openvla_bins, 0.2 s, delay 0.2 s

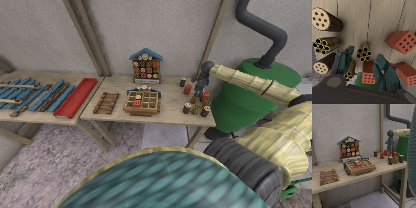R 353 -100 886, 0 65 76, 27 -73 62, 63. Head -26 49. Camera 736, 0 -65 -76

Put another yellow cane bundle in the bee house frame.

128 133 135 128 128 128 143 128 128
